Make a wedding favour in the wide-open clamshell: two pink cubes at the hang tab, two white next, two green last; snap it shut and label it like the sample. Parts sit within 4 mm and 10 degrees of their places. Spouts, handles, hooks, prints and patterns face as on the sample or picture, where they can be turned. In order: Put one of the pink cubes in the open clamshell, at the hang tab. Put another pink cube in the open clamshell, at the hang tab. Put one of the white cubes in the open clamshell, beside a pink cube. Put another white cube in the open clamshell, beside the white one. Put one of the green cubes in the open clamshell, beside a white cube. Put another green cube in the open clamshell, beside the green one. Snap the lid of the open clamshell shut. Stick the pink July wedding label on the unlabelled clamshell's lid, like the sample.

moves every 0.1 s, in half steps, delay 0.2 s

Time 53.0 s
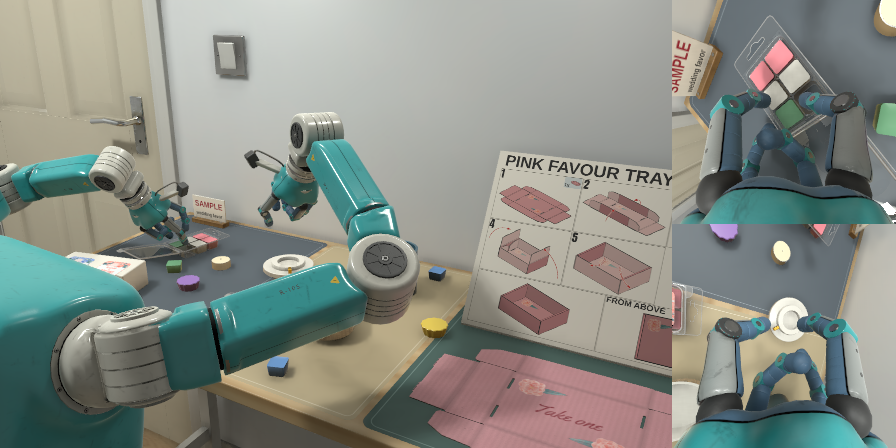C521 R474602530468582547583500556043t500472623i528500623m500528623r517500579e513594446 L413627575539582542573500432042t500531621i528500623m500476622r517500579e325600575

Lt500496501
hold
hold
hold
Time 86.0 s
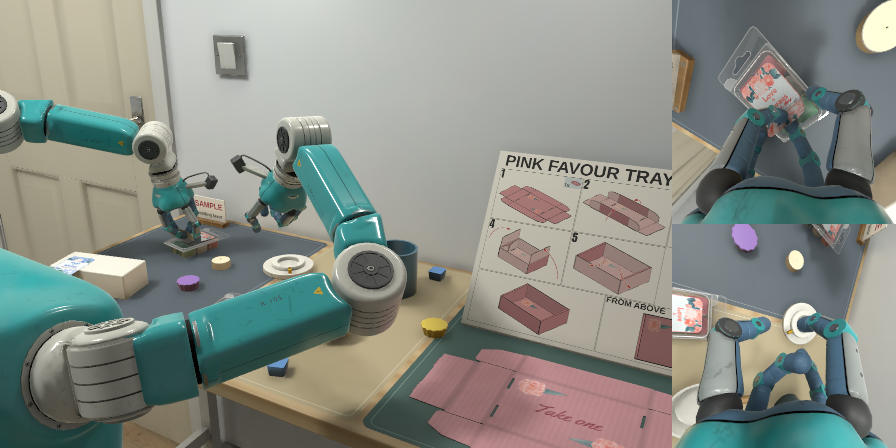C521 R469602523468582547583500556043t500472623i528500623m500528623r517500579e508594439 L419625574517597518571500430066t500539623i503500620m500461623r495500621e339560554

Li493500495r508500496
Li491500493r511500494
Li489500492r512500494
Li486500490r513500493
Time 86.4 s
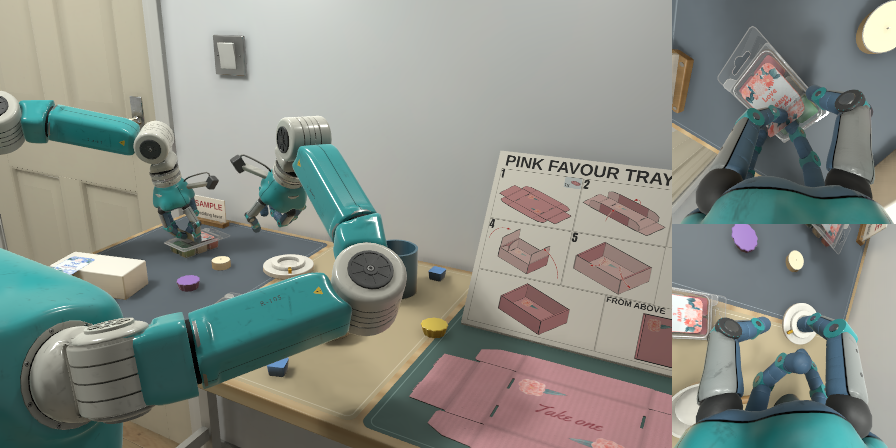C521 R469602523468582547583500556043t500472623i528500623m500528623r517500579e508594439 L419625574517597518571500430066t500539623i504500620m500461623r494500621e339560554

Lr513500492
hold
hold
hold
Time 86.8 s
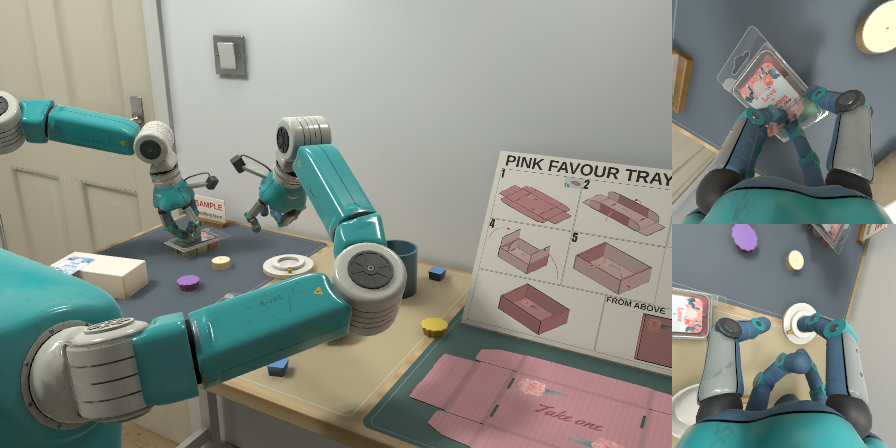C521 R469602523468582547583500556043t500472623i528500623m500528623r517500579e508594439 L419625574517597518571500430066t500539623i504500620m500461623r495500622e339560554

Li509500502r504500497
Li507500500r506500496
Li507500500r508500494
Li507500500r508500494
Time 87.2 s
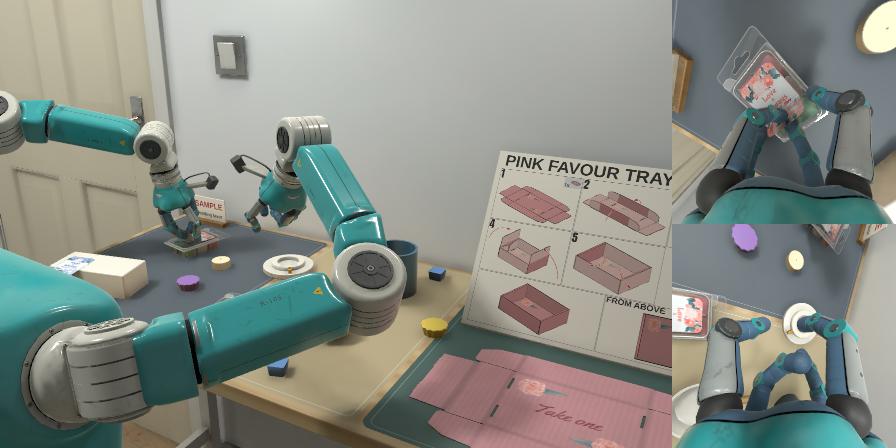C521 R469602523468582547583500556043t500472623i528500623m500528623r517500579e508594439 L419625574517597518571500430066t500539623i505500620m500461623r495500621e339560554

Li507500499r506500496
Li507500499r502500499
Li507500499r497500503
Li511500502r492500506
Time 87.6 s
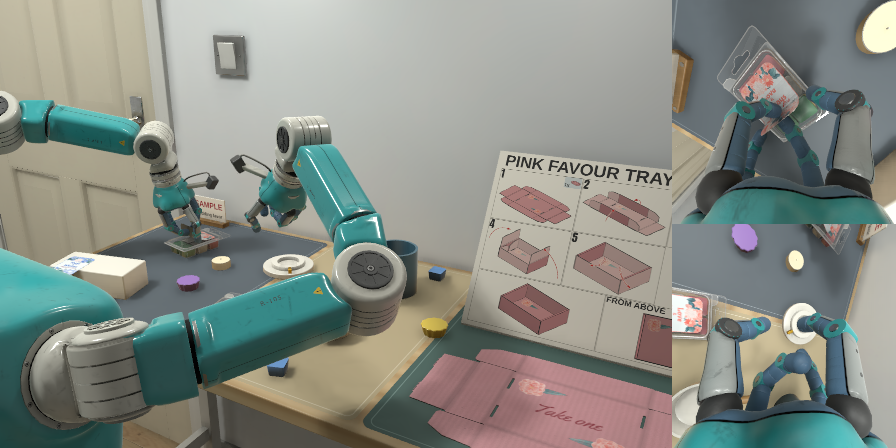C521 R469602523468582547583500556043t500472623i528500623m500528623r517500579e508594439 L419625574517597518571500430066t500539623i514500620m500461623r503500616e339560554

Li512500503r489500507
Li513500503r488500507
Li512500502r490500505
Li512500500r496500501
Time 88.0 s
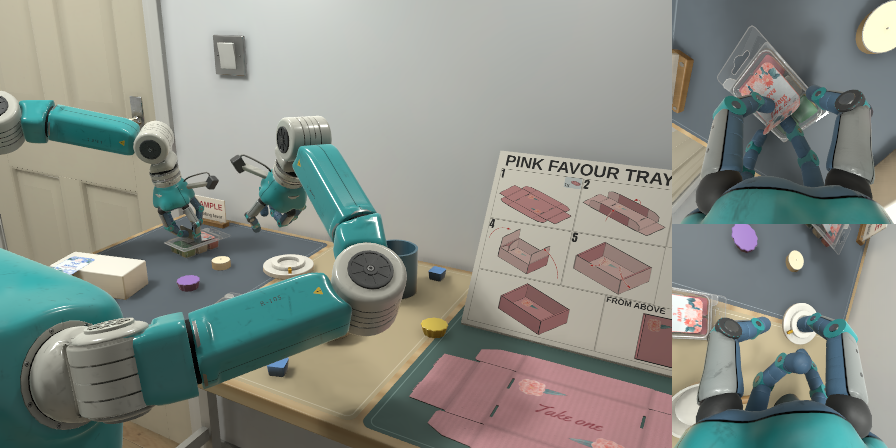C521 R469602523468582547583500556043t500472623i528500623m500528623r517500579e508594439 L419625574517597518571500430066t500539623i524500621m500461623r497500621e339560554

Li511500500r505500496
L498496500495500507500
L498498504485500513500i505500500
L501500506482500518500
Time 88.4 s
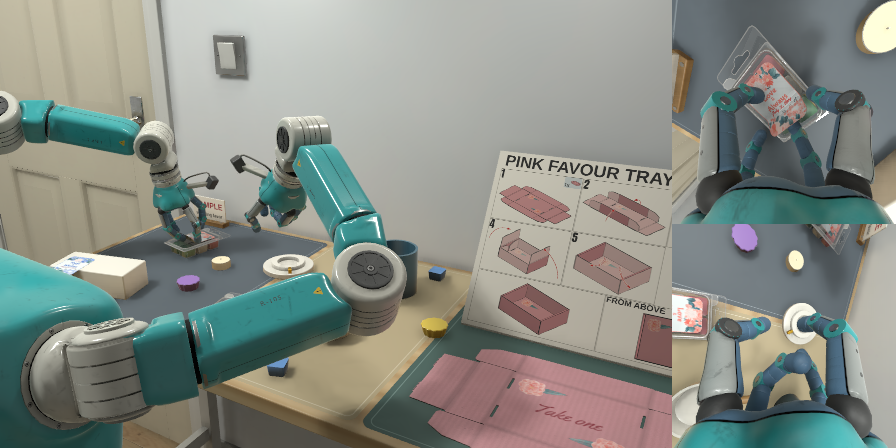C521 R469602523468582547583500556043t500472623i528500623m500528623r517500579e508594439 L419625574517597518571500430066t500540623i538500622m500461623r490500624e339560554

L500500504480500520500
L502498500480500520500
L502498500480500520500
L502500502480500522500
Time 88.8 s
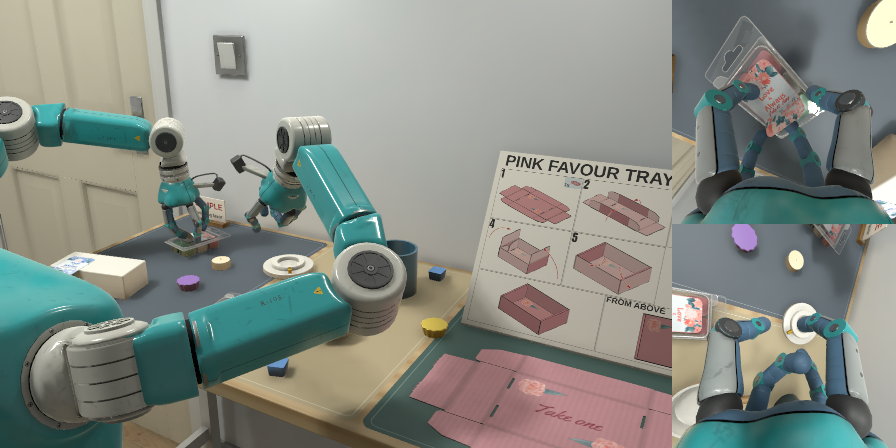C521 R469602523468582547583500556043t500472623i528500623m500528623r517500579e508594439 L419625575505600505571500430066t500540623i542500622m500461623r495500621e346564555

L502502502480500522500
L502500500485500515500
hold
Li503500501r502500499
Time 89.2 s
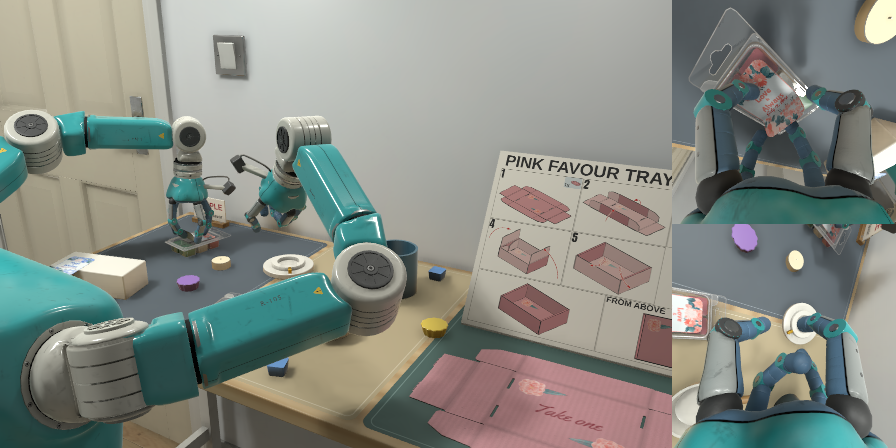C521 R469602523468582547583500556043t500472623i528500623m500528623r517500579e508594439 L419626575490599489571500430066t500540623i542500622m500461623r495500621e358571553

Li504500501r502500498
Li505500502r503500498
Li506500502r503500497
Li505500502r499500500
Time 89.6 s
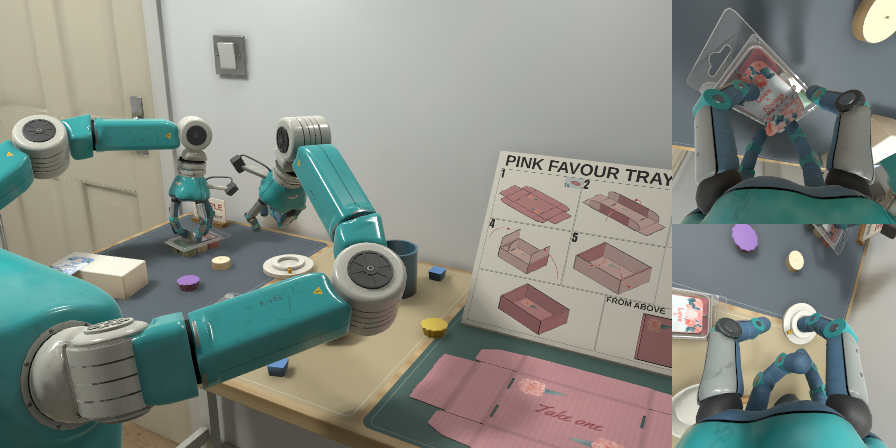C521 R469602523468582547583500556043t500472623i528500623m500528623r517500579e508594439 L419625575487598487571500430066t500540623i542500621m500461623r495500621e360572552

Li506500502r493500500
hold
Li507500502r493500500
Lr493500500
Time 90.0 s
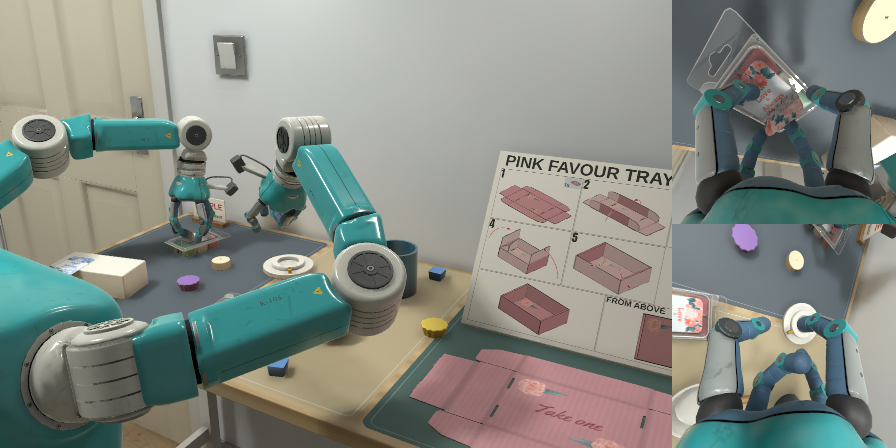C521 R469602523468582547583500556043t500472623i528500623m500528623r517500579e508594439 L419625575487598487571500430066t500540623i542500622m500461623r494500620e360572552

L496504496i510500501r493500499
Li511500501r493500499
Li513500501r493500499
Li514500501r493500499
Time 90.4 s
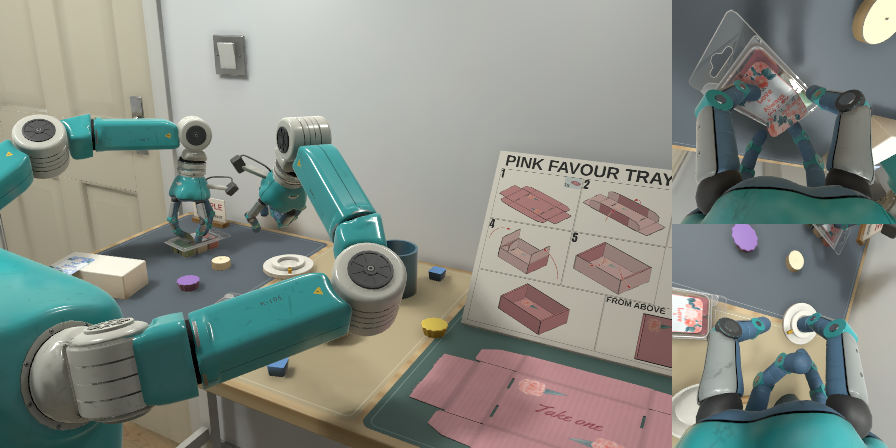C521 R469602523468582547583500556043t500472623i528500623m500528623r517500579e508594439 L419626575488598487571500430066t500540623i540500622m500461623r488500621e360572552

Lr493500499
Li514500500r490500501
Li512500500r488500502
Li510500501r487500503
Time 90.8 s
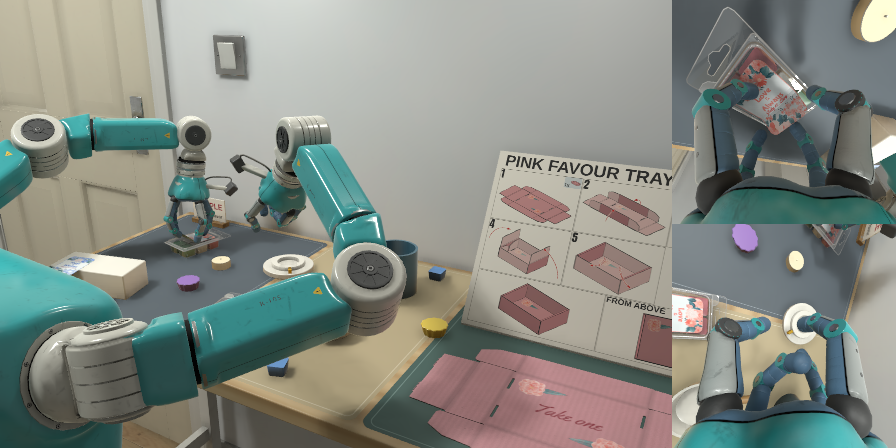C521 R469601522468582547583500556043t500472623i528500623m500528623r517500579e508594439 L419625575487598487571500430066t500540623i544500622m500461623r481500619e359572552

Li503500502r485500503
L500496500t500503500i497500502m500496500r485500502
L500484498i496500502
L495478494t500503500
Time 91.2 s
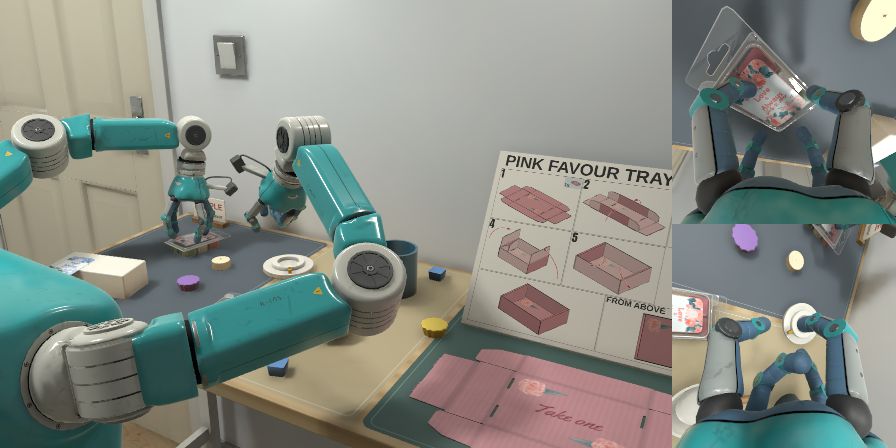C521 R469602523468582547583500556043t500472623i528500623m500528623r517500579e508594439 L419625575487598487571500430066t500540623i545500622m500461623r468500622e360572552

L491478489i498500500
L482488484i501500500r499500500
L474498476i501500500e466474505
L476506476e469482507
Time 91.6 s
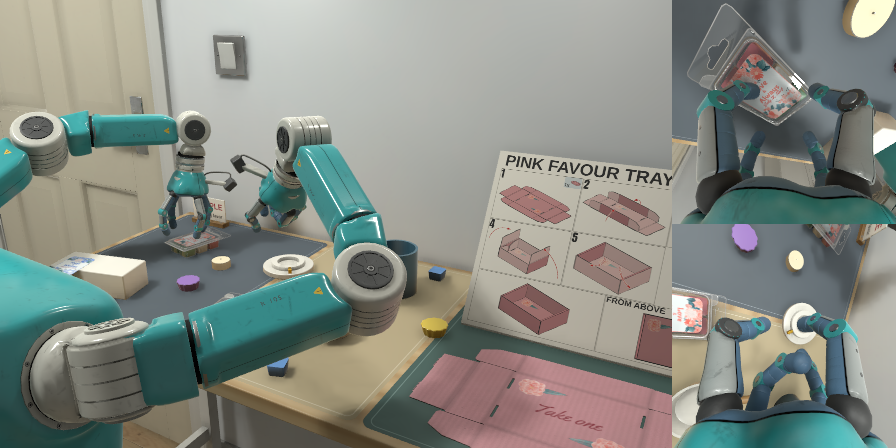C521 R469602523468582547583500556043t500472623i528500623m500528623r517500579e508594439 L418622574487598487571500430072t500543623i542500624m500457623r457500623e359570552

L487514485e483498508
L496518496e496504504
L498514500e500506504
L500508498
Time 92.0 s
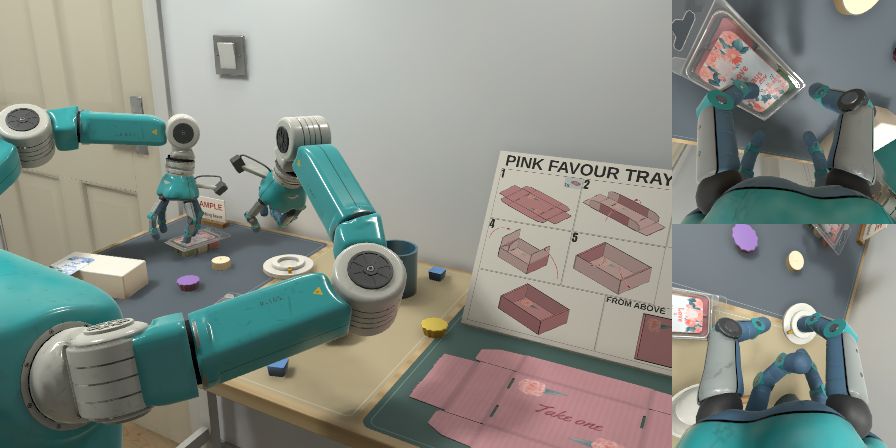C521 R469601523468582547583500556043t500472623i528500623m500528623r517500579e508594439 L414624570487598487571500430073t500543623i543500623m500457623r457500623e353567553

Li501500500
L498496498
L498482498
L496476496
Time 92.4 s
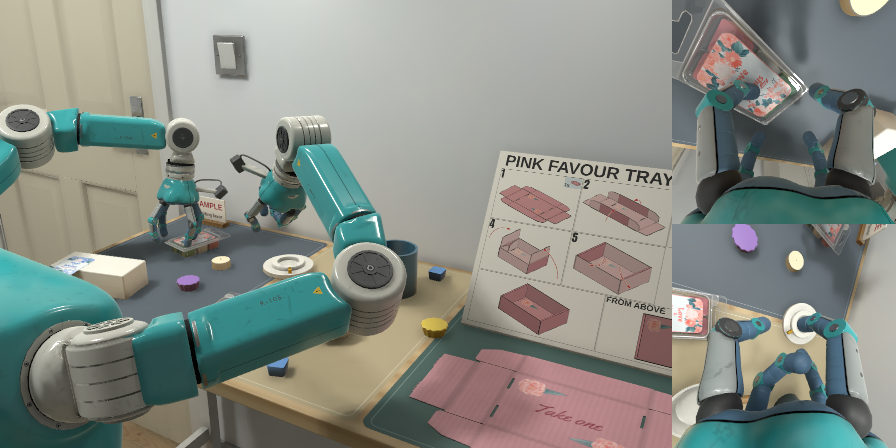C521 R469602523468582547583500556043t500472623i528500623m500528623r517500579e508594439 L415625570487598487571500430073t500543623i542500623m500457623r457500623e353567554

L491478491
L482488484
L476498476
L480508480
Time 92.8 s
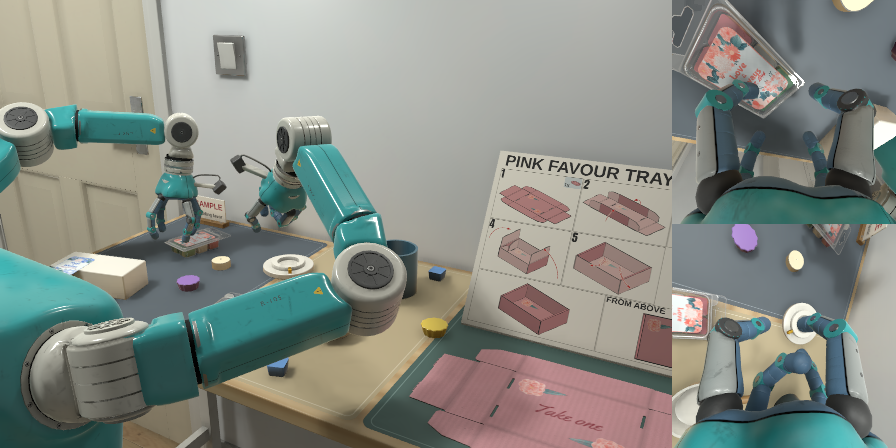C521 R469602523468582547583500556043t500472623i528500623m500528623r517500579e508594439 L414622569487598487571500430073t500543623i543500623m500457623r457500623e352566553

L489514489
L496518496
L498514498
L500508498
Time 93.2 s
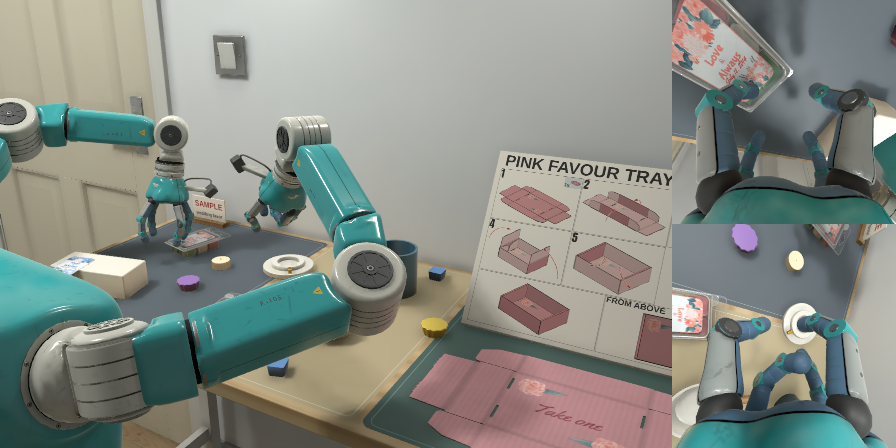C521 R469602523468582547583500556043t500472623i528500623m500528623r517500579e508594439 L410624565487598487571500430073t500543623i543500623m500457623r457500623e347565554

hold
L498504498
hold
Lt500501500i502500501r499500500
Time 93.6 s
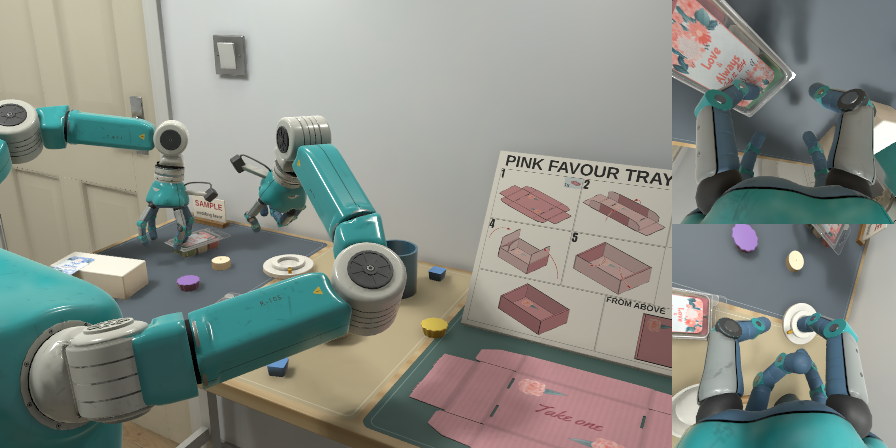C521 R469602523468582547583500556043t500472623i528500623m500528623r517500579e508594439 L410625565487598487571500430073t500543623i542500622m500457623r457500623e347565555

L498488498t500503500i506500501m500497500r497500500
L500464500
L496442496505500493500m500497500
L489432491515500485500i501500500e458454486
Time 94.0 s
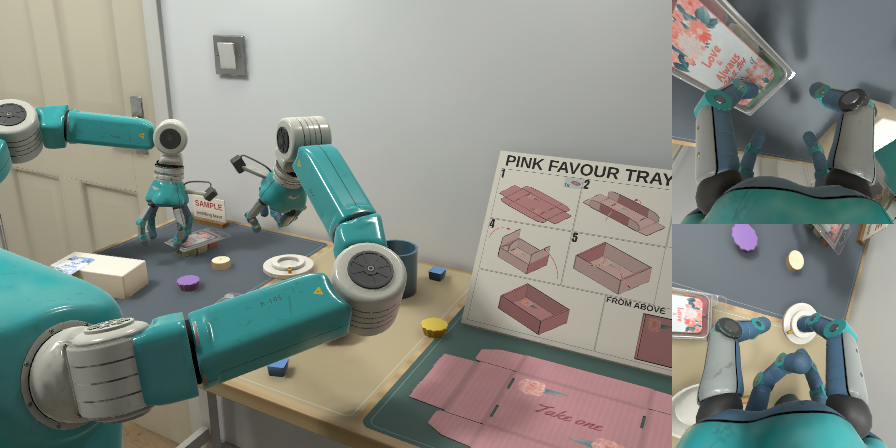C521 R469602523468582547583500556043t500472623i528500623m500528623r517500579e508594439 L410624566487598487571500430075t500544623i545500623m500456623r456500623e347565555

L477434488522500480500t500501500i499500500r499500500
L466440483524498478500
L454446478524498476500
L447454475524500476500
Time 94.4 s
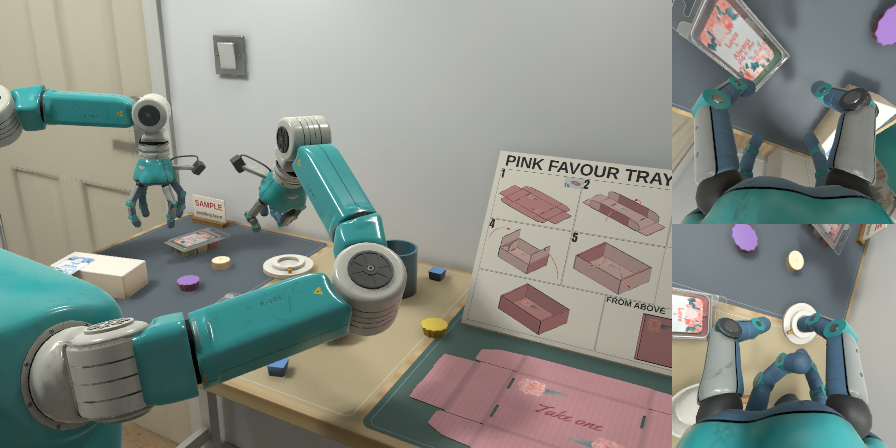C521 R469602523468582547583500556043t500472623i528500623m500528623r517500579e508594439 L407611564498600499571501430079t500546623i547500623m500454623r454500623e339557552

L445460473524500476500
L443462473524500476500
L445464475522500478500
L449468475520500480500
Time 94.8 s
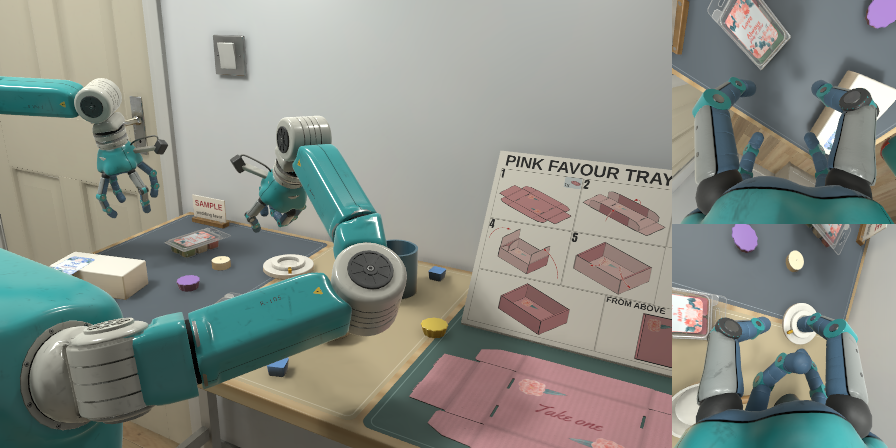C521 R469602523468582547583500556043t500472623i528500623m500528623r517500579e508594439 L396601559516597518572500431079t500546623i547500623m500454623r454500623e318550549

L460474480516500482500e436504482
L468478483513500487500e451508487
L479486488509500493500e471510495
L491494495504500498500
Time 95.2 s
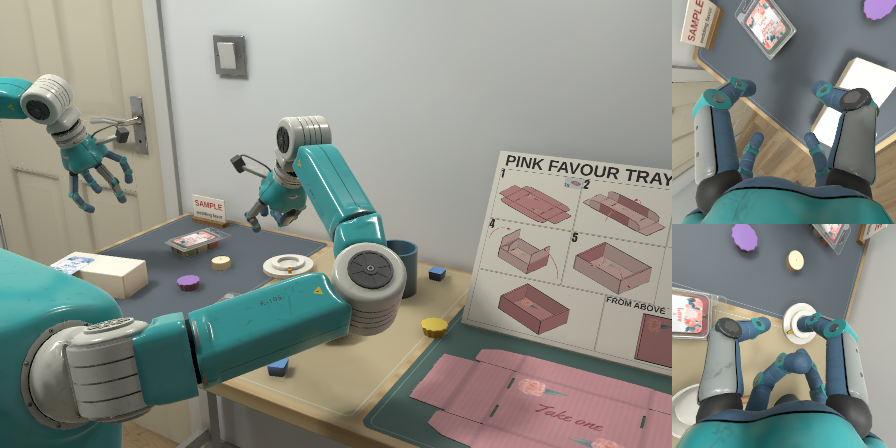C521 R469602523468582547583500556043t500472623i528500623m500528623r517500579e508594439 L387595555530590531572500431079t500546623i547500623m500454623r454500623e300551545

hold
hold
hold
hold
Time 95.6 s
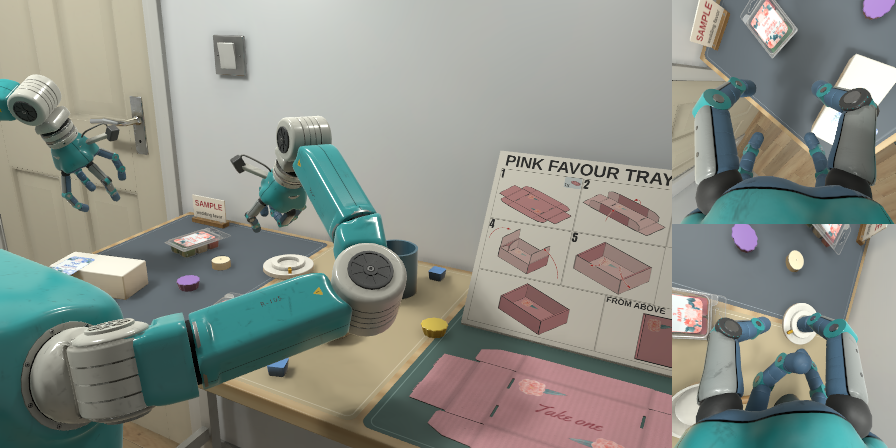C521 R469602523468582547583500556043t500472623i528500623m500528623r517500579e508594439 L385594554532588534572500431079t500546623i547500623m500454623r454500623e296552544

hold
hold
hold
hold
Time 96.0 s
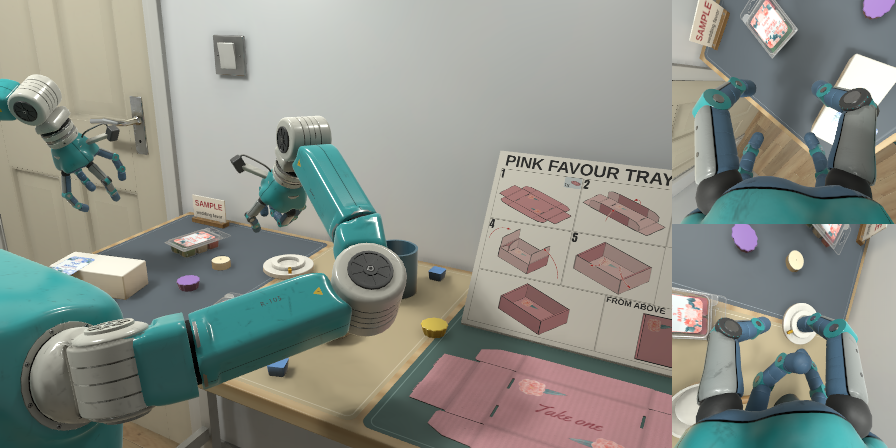C521 R469602523468582547583500556043t500472623i528500623m500528623r517500579e508594439 L385594554532588534572500431079t500546623i547500623m500454623r454500623e296552544

hold
hold
hold
hold
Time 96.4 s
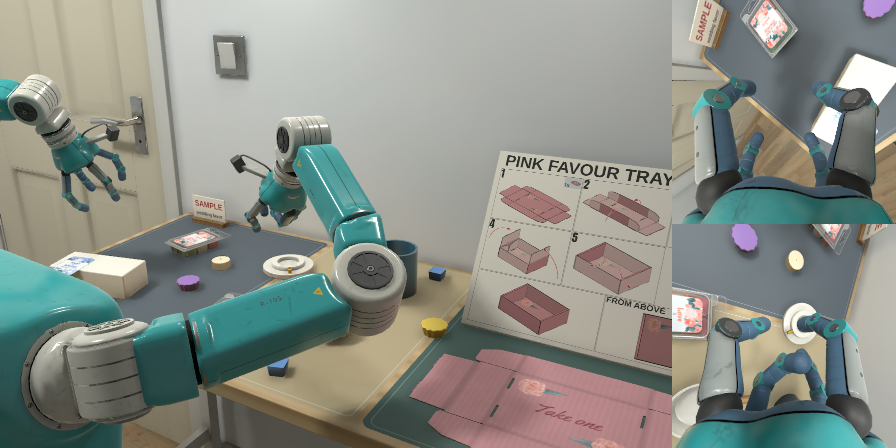C521 R469602523468582547583500556043t500472623i528500623m500528623r517500579e508594439 L385594554532589534572500431079t500546623i547500623m500454623r454500623e296552544

done
